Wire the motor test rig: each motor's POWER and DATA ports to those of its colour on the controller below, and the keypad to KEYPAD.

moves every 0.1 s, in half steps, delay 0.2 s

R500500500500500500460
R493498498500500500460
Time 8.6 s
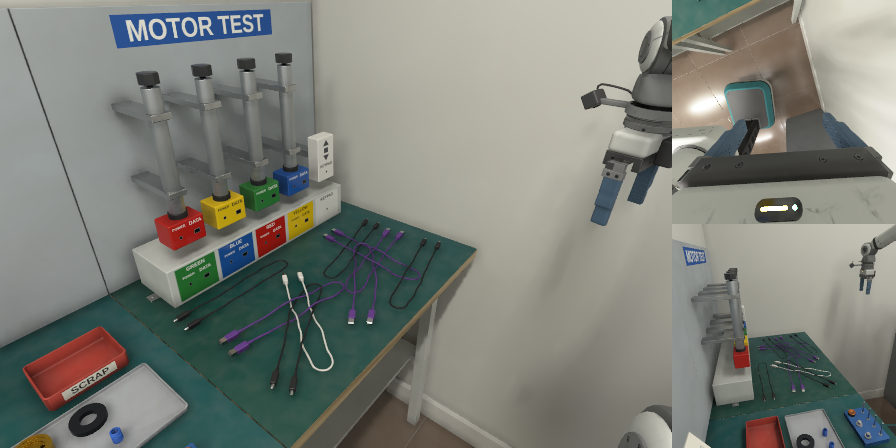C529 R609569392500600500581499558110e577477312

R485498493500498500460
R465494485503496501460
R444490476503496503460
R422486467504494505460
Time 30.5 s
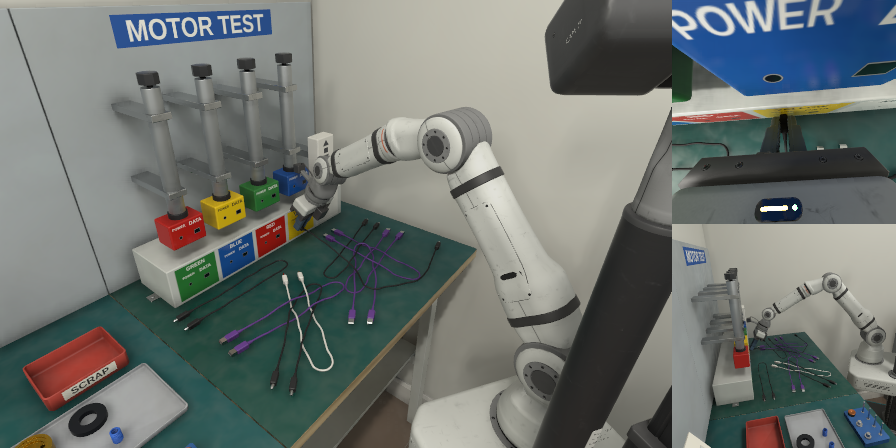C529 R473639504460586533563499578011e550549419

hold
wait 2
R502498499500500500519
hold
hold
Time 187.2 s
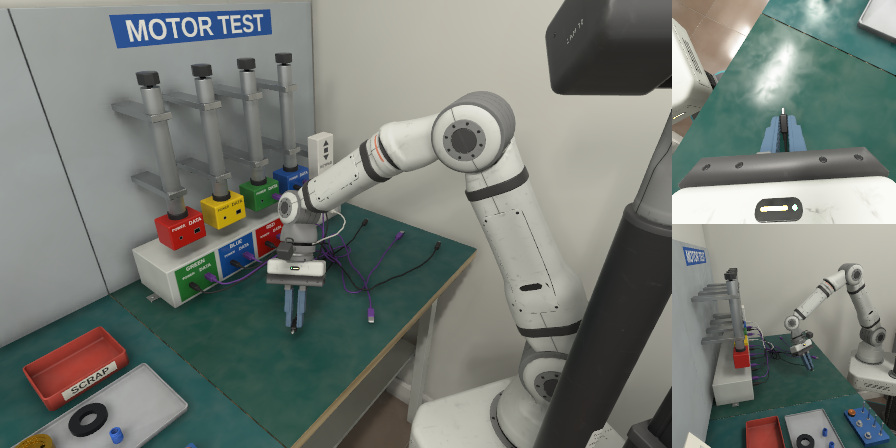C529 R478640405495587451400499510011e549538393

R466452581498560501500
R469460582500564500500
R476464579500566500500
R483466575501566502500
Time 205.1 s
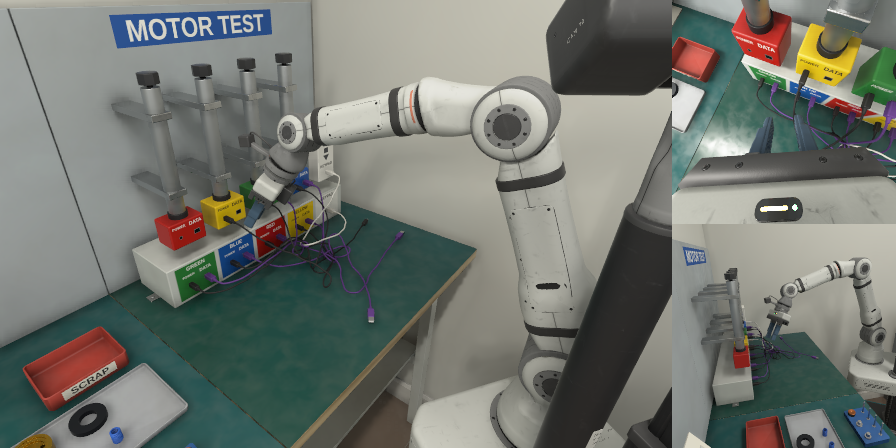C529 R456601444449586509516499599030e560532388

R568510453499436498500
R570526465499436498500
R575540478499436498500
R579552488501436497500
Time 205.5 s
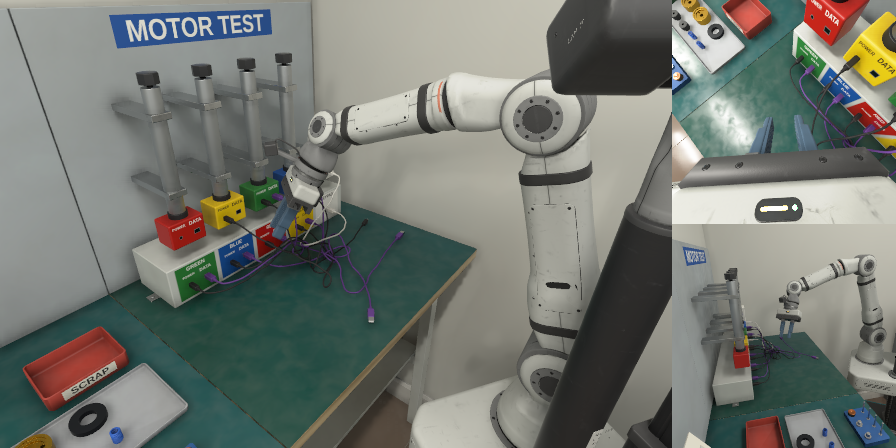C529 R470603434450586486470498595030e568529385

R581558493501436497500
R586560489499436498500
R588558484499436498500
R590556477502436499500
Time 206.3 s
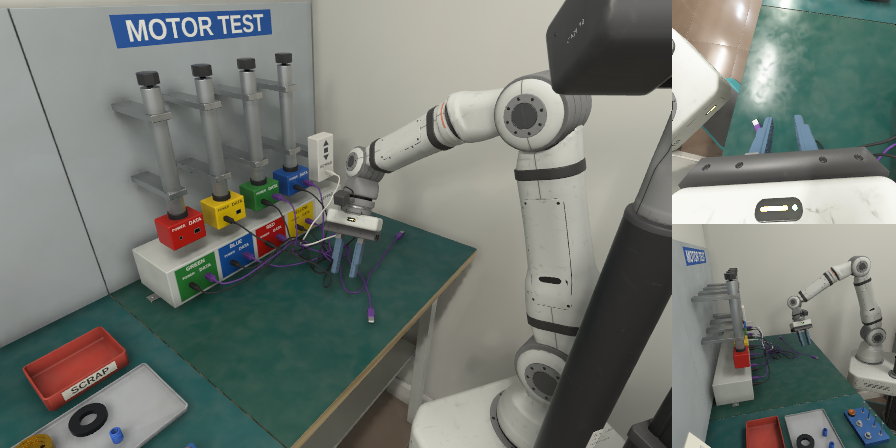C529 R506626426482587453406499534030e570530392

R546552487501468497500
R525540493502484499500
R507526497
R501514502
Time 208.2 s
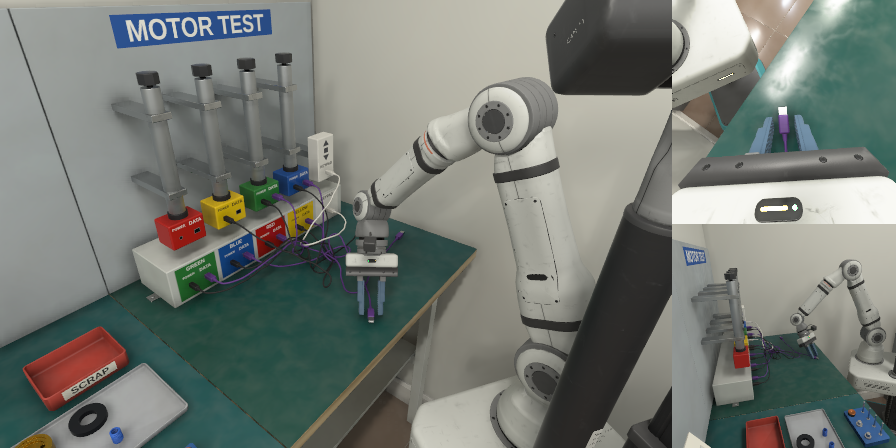C529 R518648423498586449400500504030e564535400

R500500500500500500470
hold
hold
hold
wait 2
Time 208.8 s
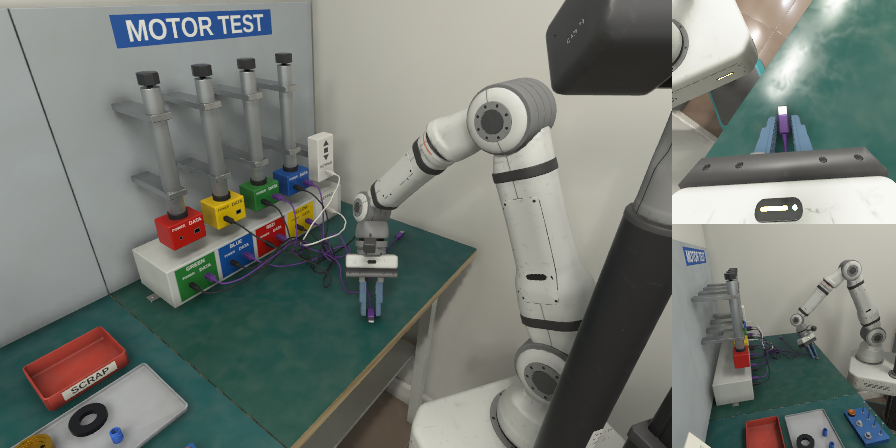C529 R518649423498586449400500504016e563535400

hold
hold
R500484500
R500466500
R498442501500502500500
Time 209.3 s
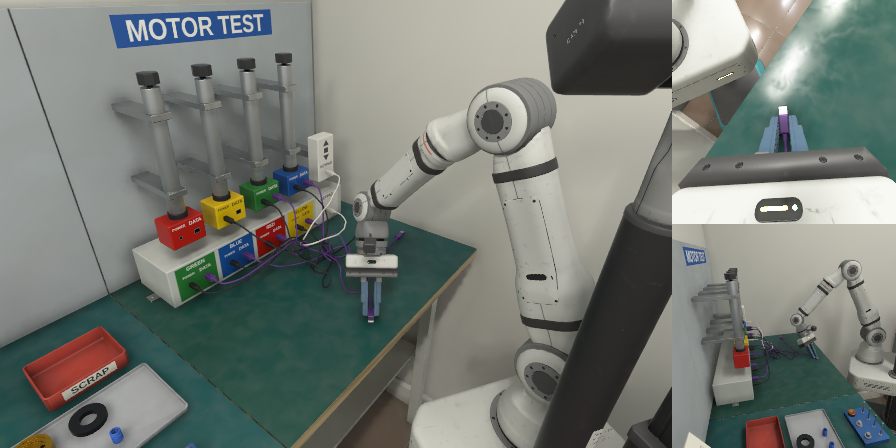C529 R518648423498586449400500504014e563535400

R491424504500508500500
R476416509500522500500
R459420515498538501500
R443430524498554501500
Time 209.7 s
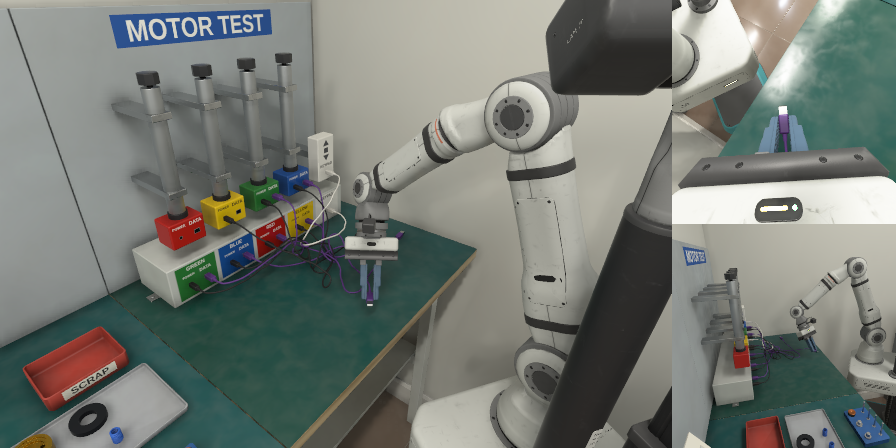C529 R517635423496586450400500508014e568532395

R432436530500562500500
R424442537500566500500
R419450541501566502500
R414458545501566502500
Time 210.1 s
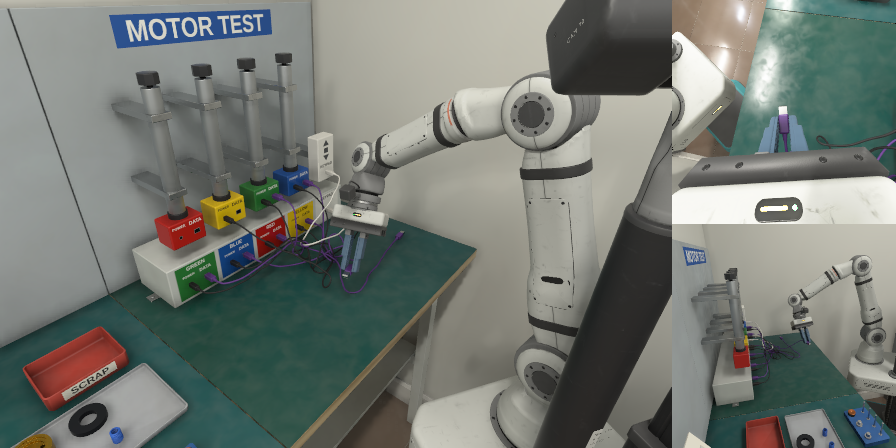C529 R505620428477586455411500546014e572530391

R412462546501568502500
R411464548500568500500
R414466549500566500500
R419472547501566502500
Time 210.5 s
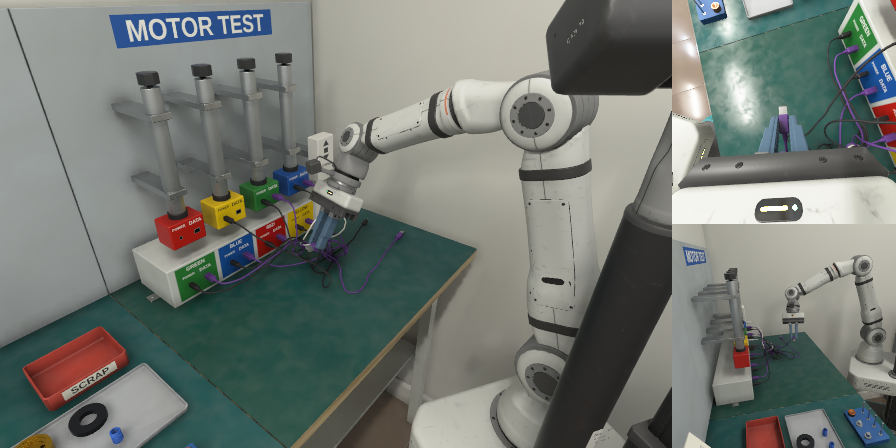C529 R489612436460586469438499578014e571530390

R427480544501568502500
R437490543501568502500
R441496541501566502500
R446498539500566500500
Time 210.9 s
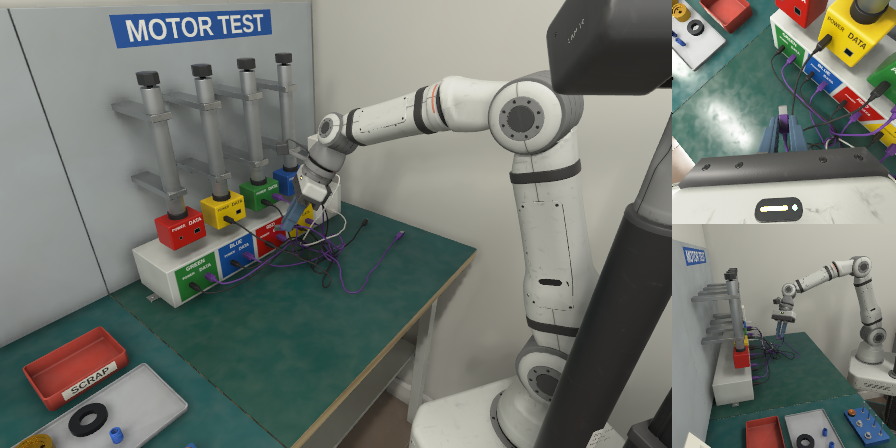C529 R472606446449586491482500598014e567531390

R448498539502566499500
R448500539502566499500
R449502536501562502500
R453506535501550502500
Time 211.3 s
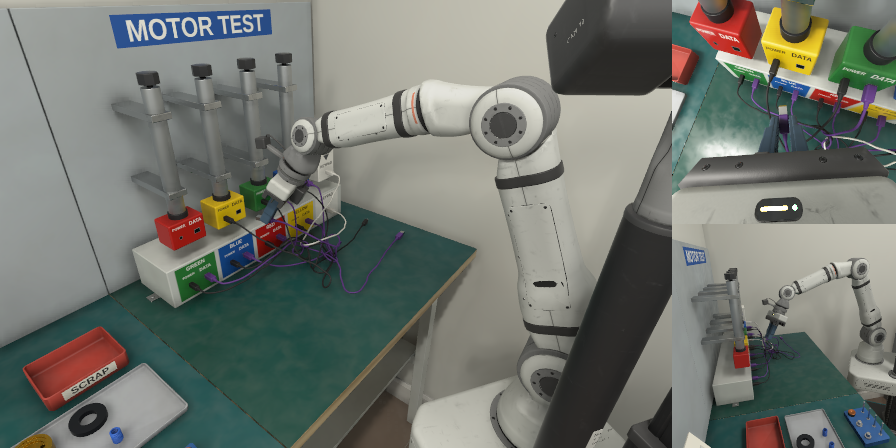C529 R459605456452586519535499594014e560533391

R461512532501534502500
R470512524500518500500
R482510515
R492506507
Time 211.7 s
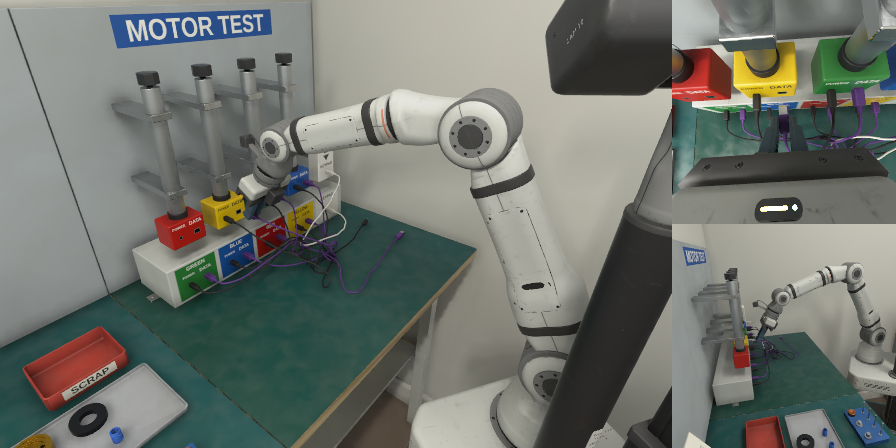C529 R450607462459585533561499579014e551537394

hold
hold
R501498497
hold
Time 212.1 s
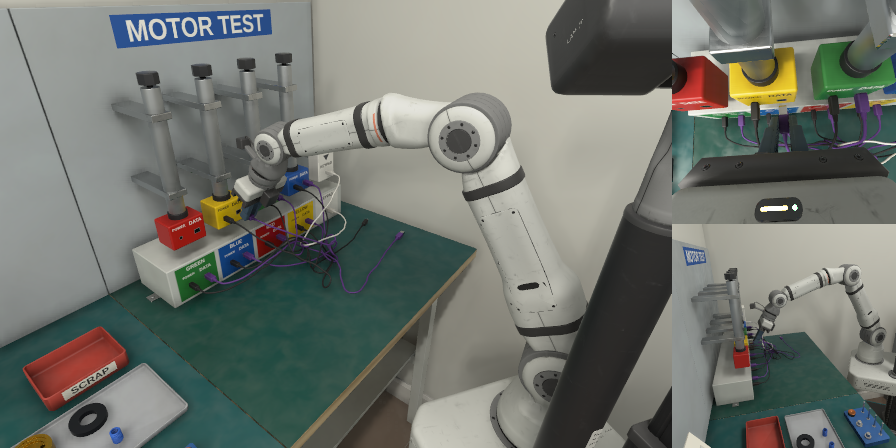C529 R448608464460585534563499578014e548539395

hold
hold
hold
R497498503
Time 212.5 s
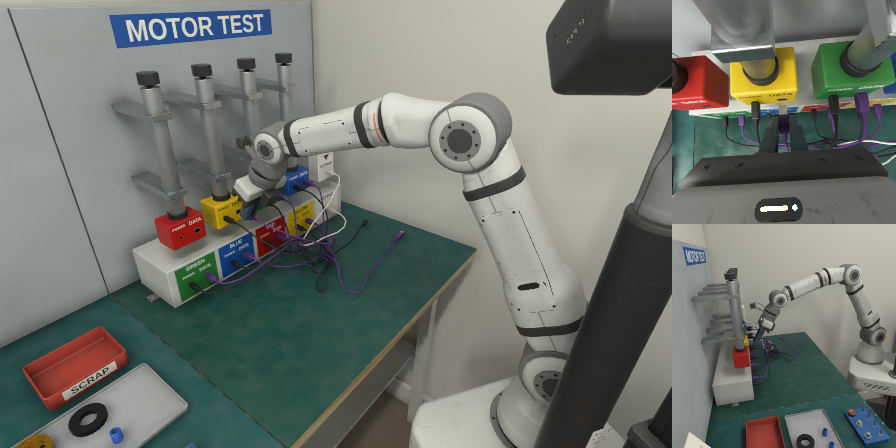C529 R448608464460585534563499578014e548539395

R491498505
R489500506
R489500506
R490498508
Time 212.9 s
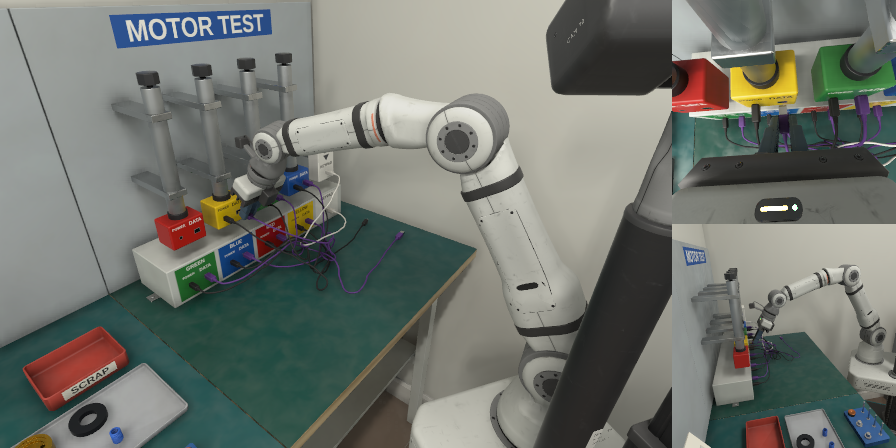C529 R447608465460585533563499578014e547540396

R490500508
R490500508
R490496508
R486496509
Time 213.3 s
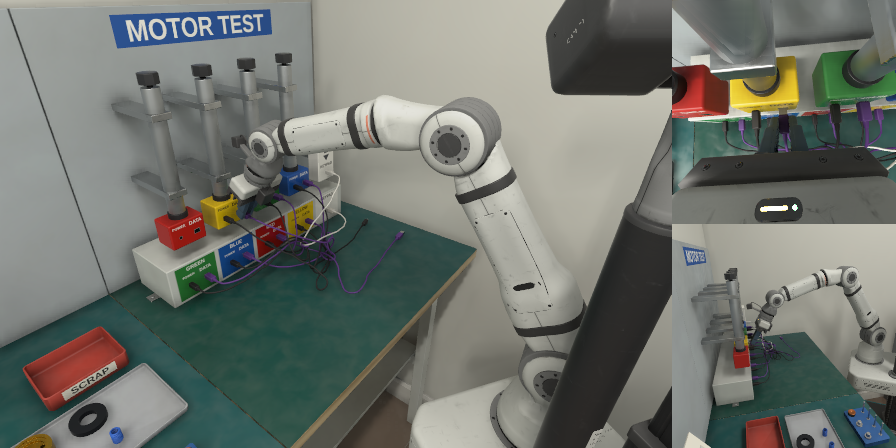C529 R445608466461586533563499577014e545541397

R487496511501500504500
R483498513
R483498513
hold
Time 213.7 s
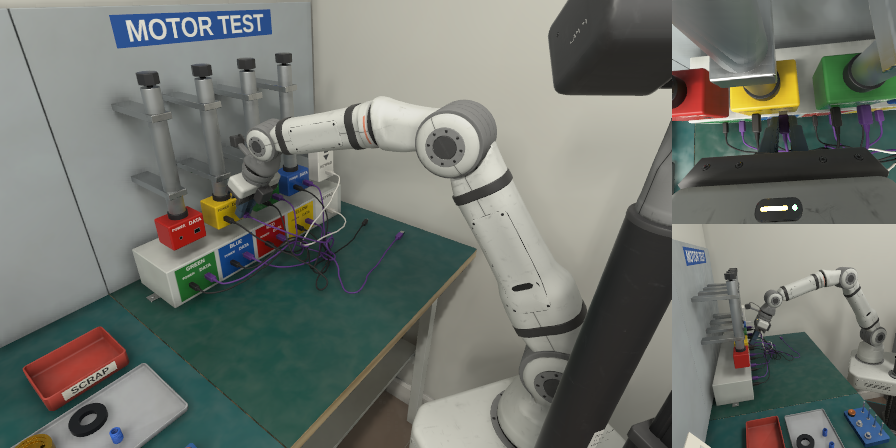C529 R444608467461586532563500577014e544542398

hold
hold
hold
R497498503
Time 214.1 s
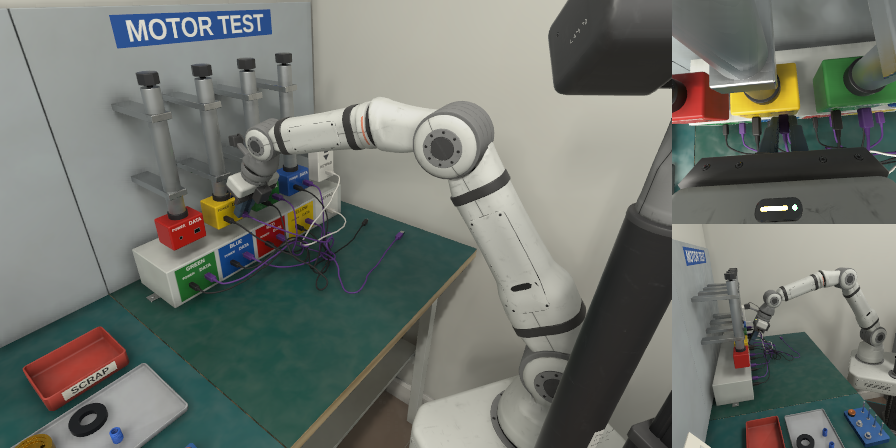C529 R444608468461586532563500577014e543543399

R502498499
hold
R501496497
hold
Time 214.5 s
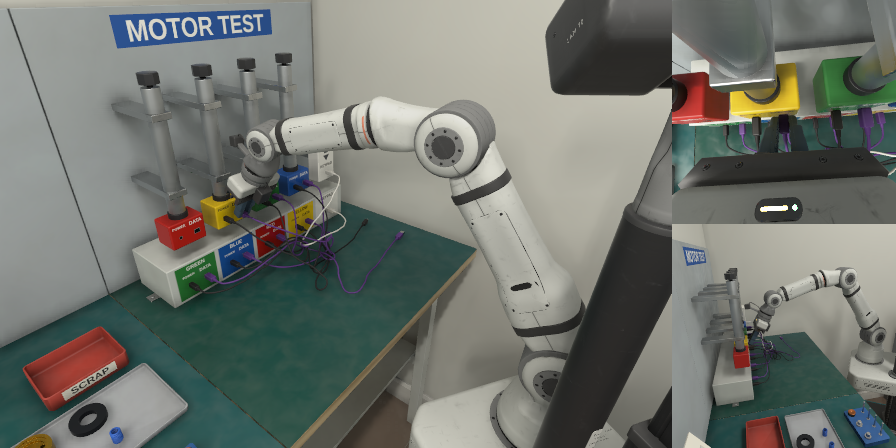C529 R444608468460586533563500577014e544542398

hold
R501496497500500500516
hold
hold
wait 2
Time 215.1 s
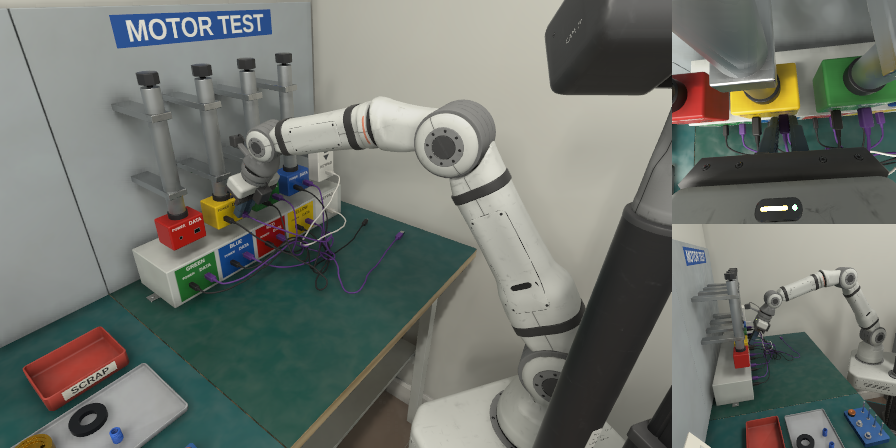C529 R444608468460585533564500577019e544542398

R501502502
R504496499
R509488495
R522474492
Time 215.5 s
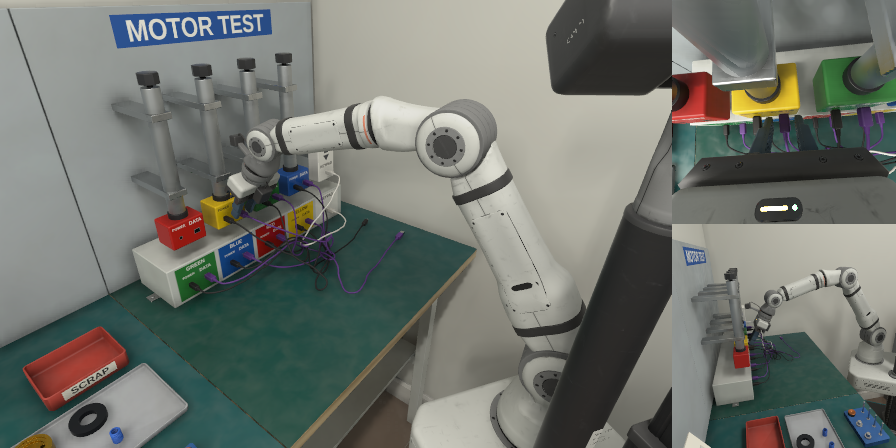C529 R444608467460585533563500577030e544542398

R540460493
R563458504500502500500
R585470517500508500500
R600488529500518500500
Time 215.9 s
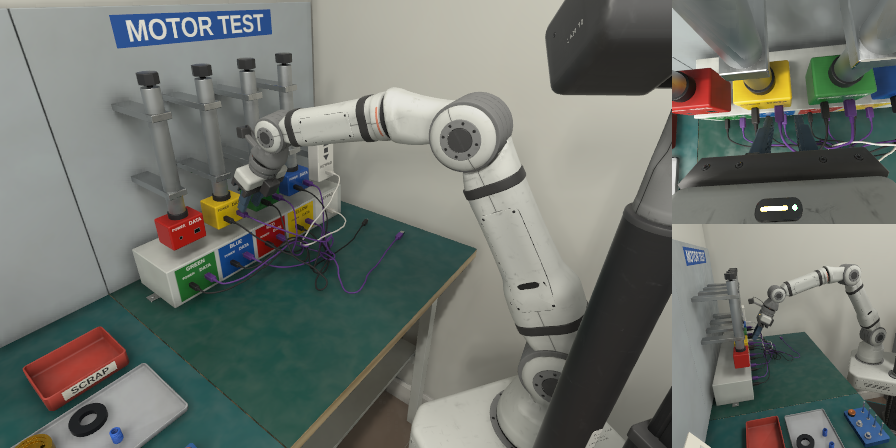C529 R450602466460585533563500577030e548539396

R607506535500530500500
R610520536499538498500
R610526538499542498500
R612526537499542498500
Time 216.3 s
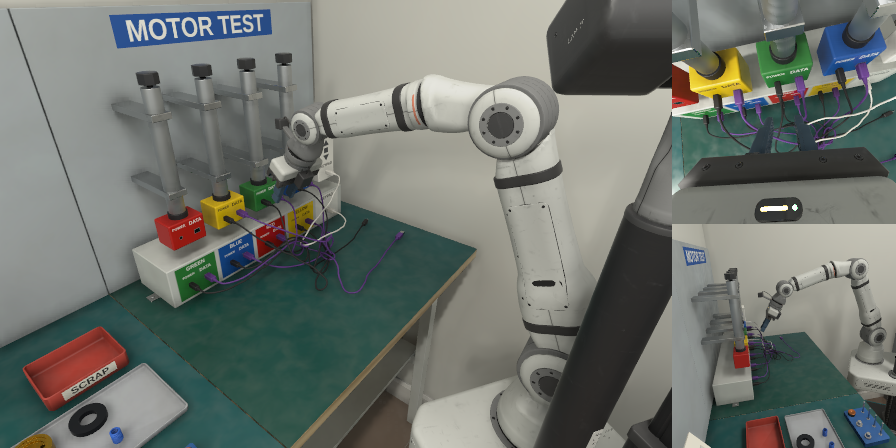C529 R468600471464585538572500569030e560533392

R611528535499544498500
R611528535500544500500
R611528535500544500500
R611528535499544498500
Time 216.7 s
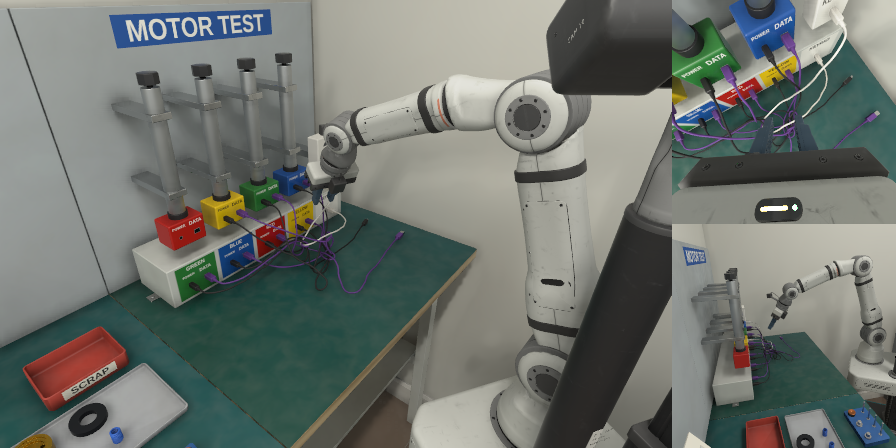C529 R494607480479586547592500540030e568530389

R611528535499544498500
R610530536499544498500
R608532537500546500500
R600538544500550500500
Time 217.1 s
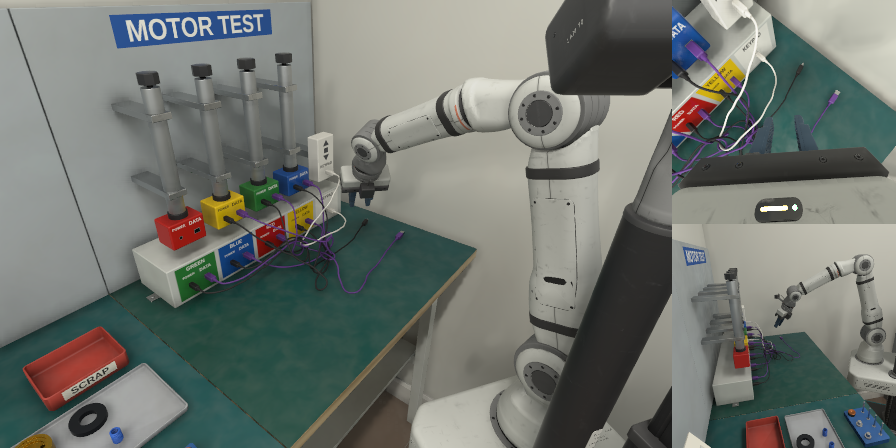C529 R518613488495586551600500509030e573529389

R588546552499554498500
R573556558499556498500
R558564557499554498500
R543566546500542500500
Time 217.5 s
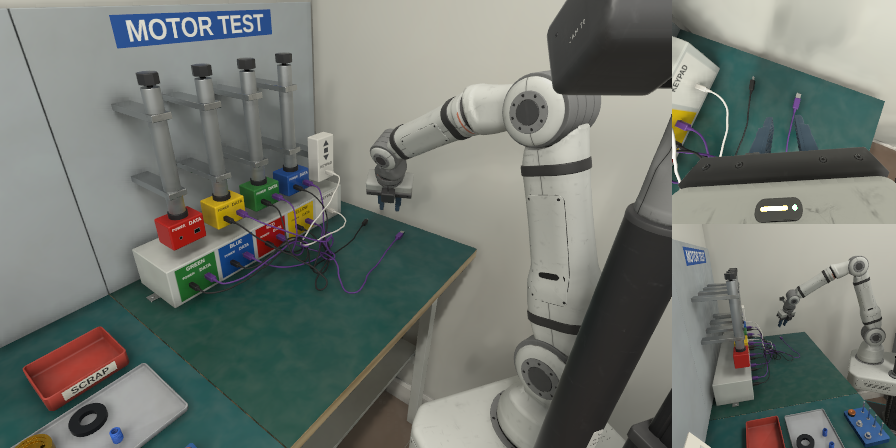C529 R536620496511586550597501478030e574531395

R526564529500526500500
R511554513500512500500
R501538504
R500522500
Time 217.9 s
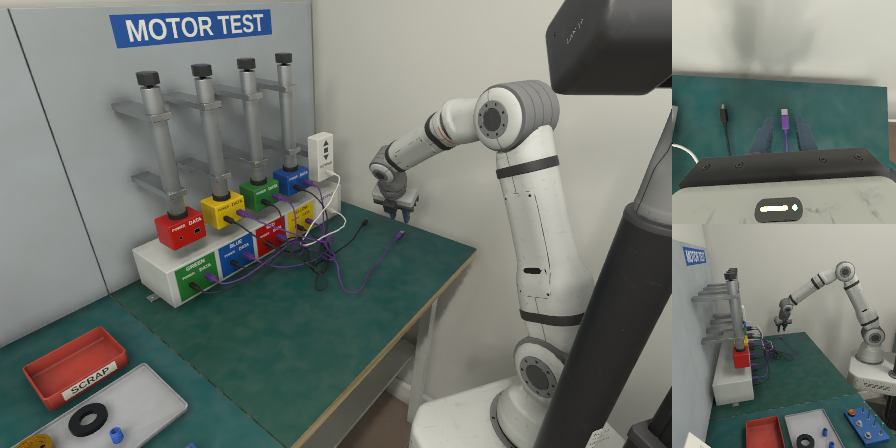C529 R546635506526586543586500448030e569537409

hold
R500502500
hold
hold
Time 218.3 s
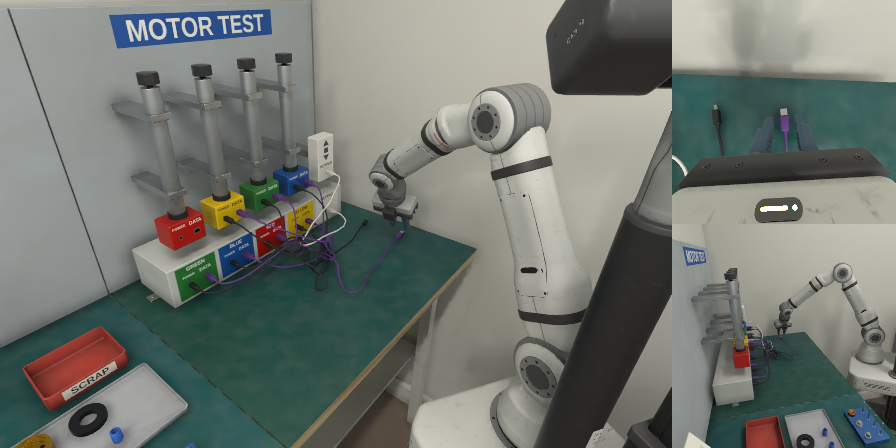C529 R546639506526586543585500448030e567539412

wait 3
R500508500
R500518500
R500530500
R502534499
R502532499
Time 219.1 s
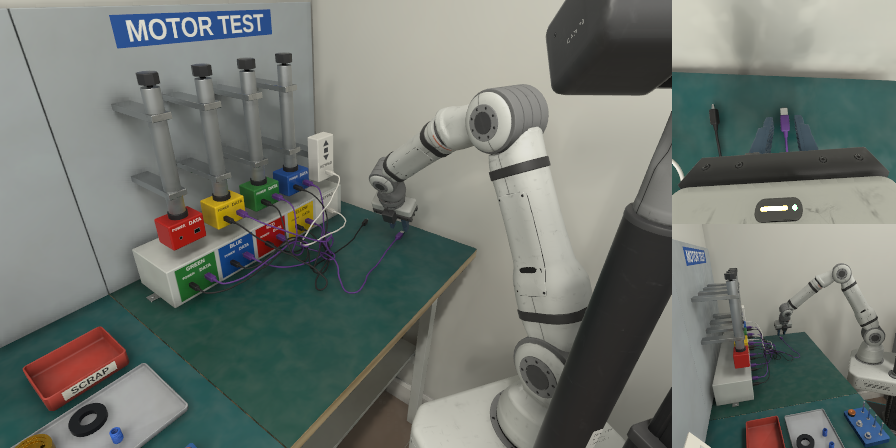C529 R546642506526586543585500448030e567539412

R500524500
R500512500
hold
hold
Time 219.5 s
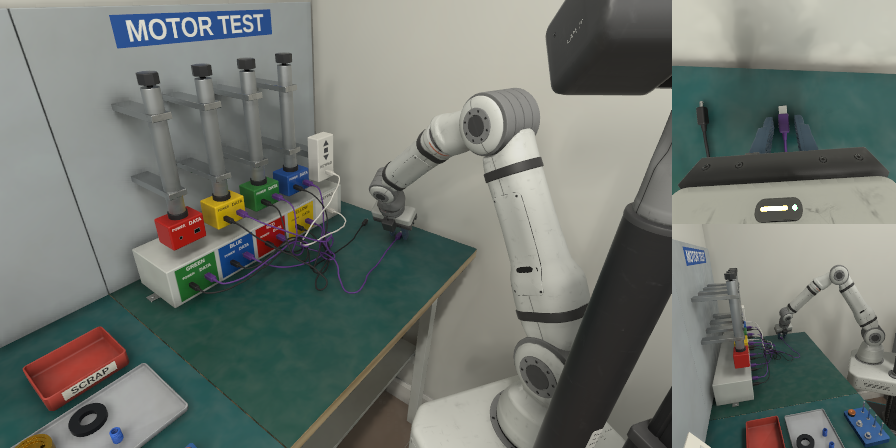C529 R546648506526586543585500448030e565541415

R500498500500500500470
hold
hold
R500500500
hold
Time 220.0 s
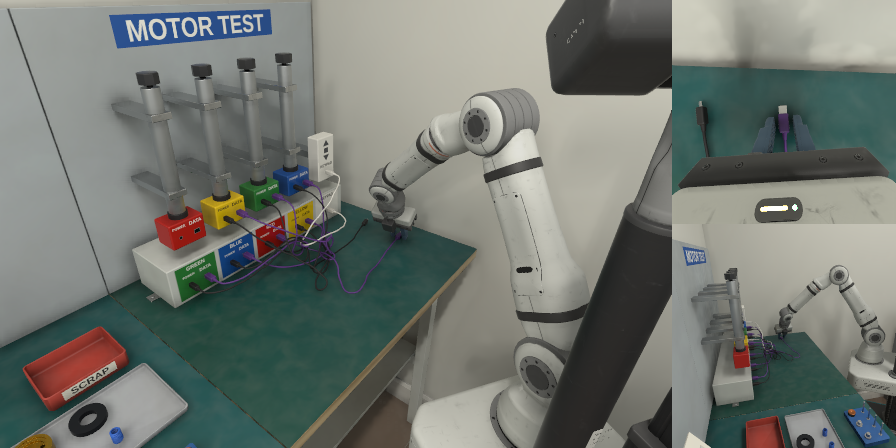C529 R546648506526586543585500448021e565541415

hold
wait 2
R500486500
R500468500
R499438498
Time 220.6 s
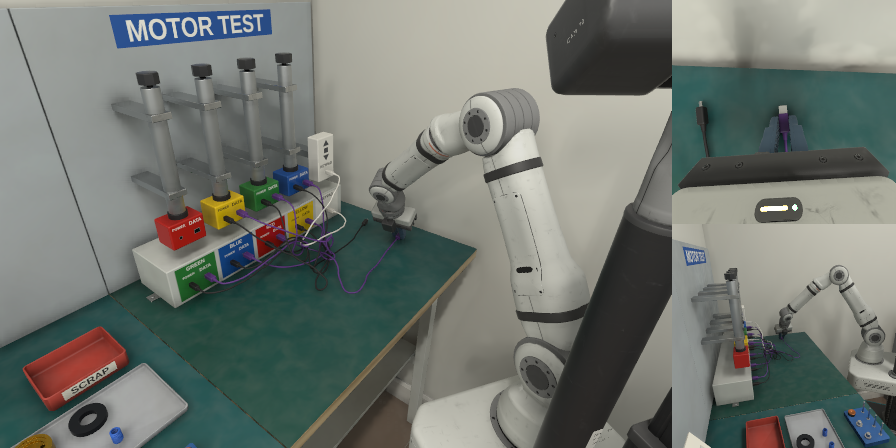C529 R546648506526586543585500448014e565541415

R497420497
R485418484500496500500
R469430469500490500500
R446448448500482500500
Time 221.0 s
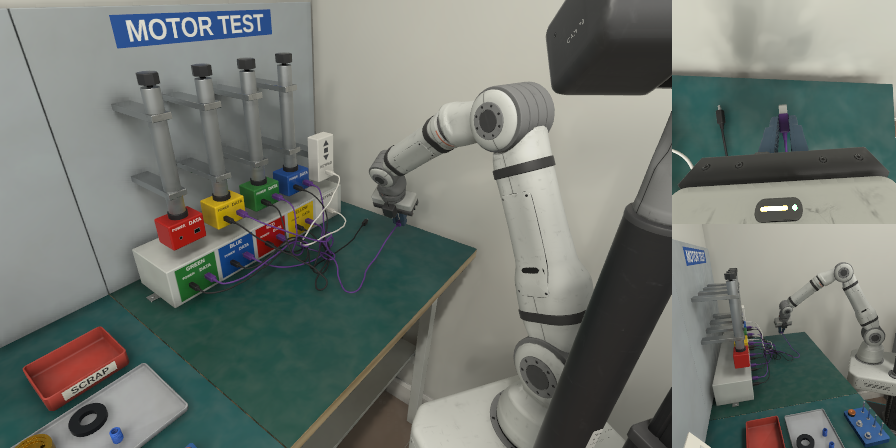C529 R546634506526586543586500448014e568538410

R427466431500476500500
R419476421500474500500
R417478420500472500500
R415478421500470500500
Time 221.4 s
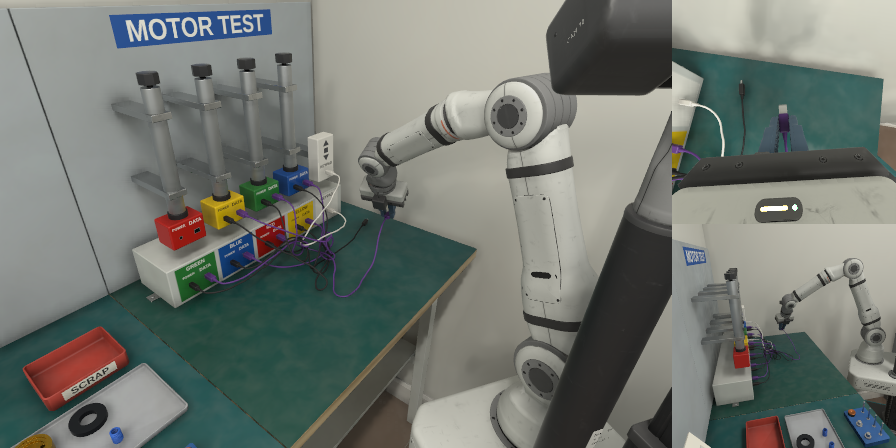C529 R533624494520586547592500461014e569533400

R413480422500468500500
R407480424500462500500
R405478429500454500500
R400480433500448500500
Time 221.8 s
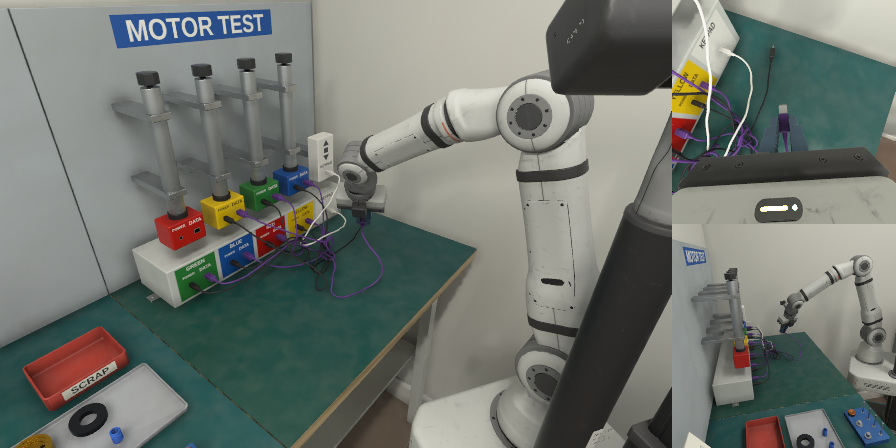C529 R515620477509586551598500482014e569530389

R398480433499444503500
R396480432499442503500
R398478433500442500500
R396478434500442500500
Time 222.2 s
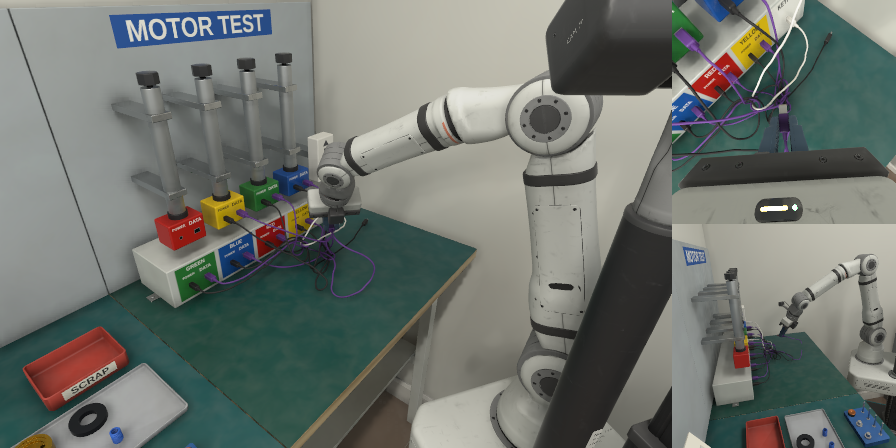C529 R494616462490586551598500520014e569529383

R396480432501442502500
R396480434501444502500
R396480439501448502500
R391480453499460503500
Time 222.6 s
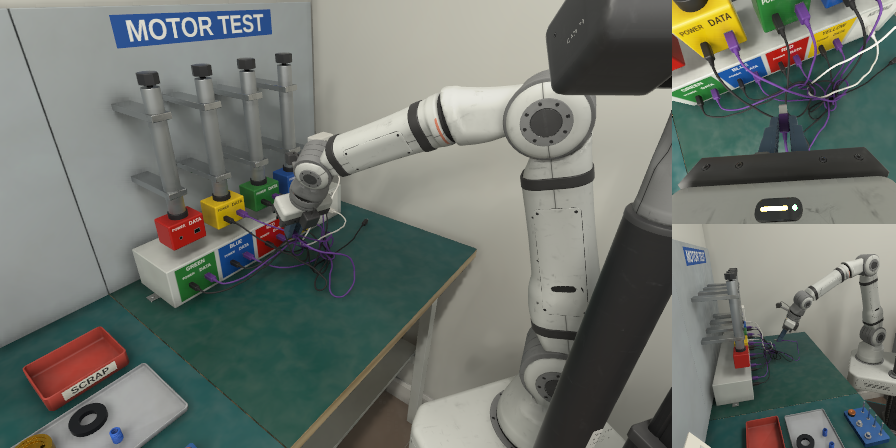C529 R473611448470585543581499558014e567529381

R389482471498474501500
R386486487500486500500
R390490498
R405496508
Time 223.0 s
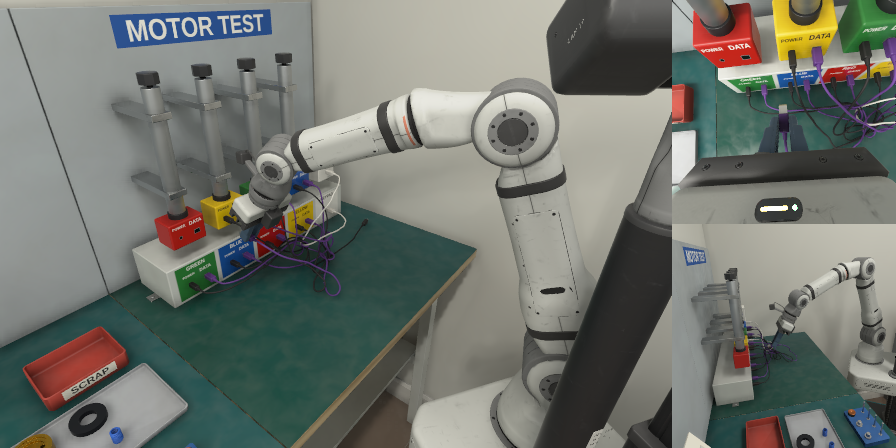C529 R450607439460585534564500577014e557532383

R426504515
R454510515
R477510513
R492504507
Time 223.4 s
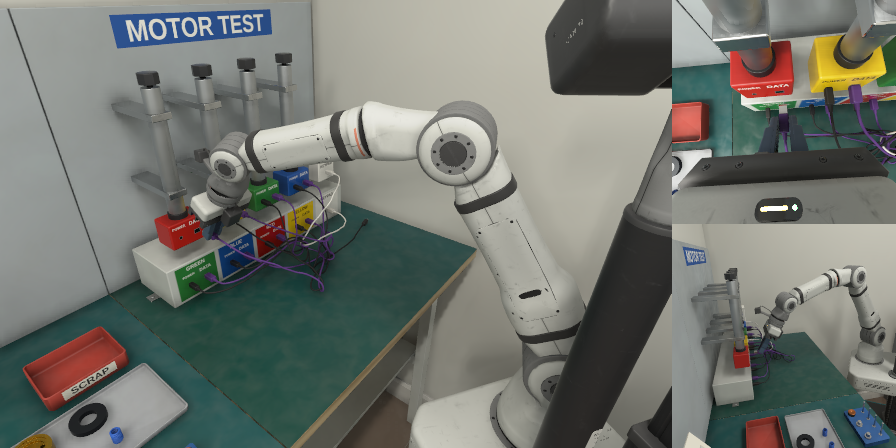C529 R433607440460585533563499577014e541540387

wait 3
R500500500
hold
hold
R498498501
R493498505
R492498507
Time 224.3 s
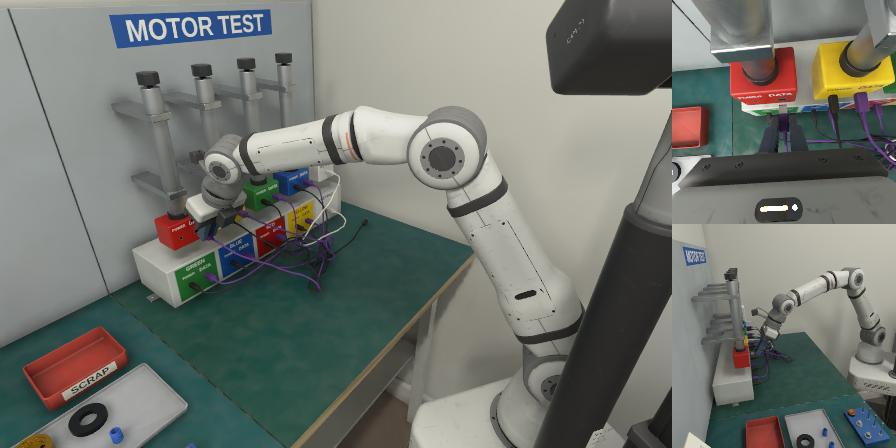C529 R430608442460585534563500577014e538542388

R490500508
R492500507
R490500508
R490498508
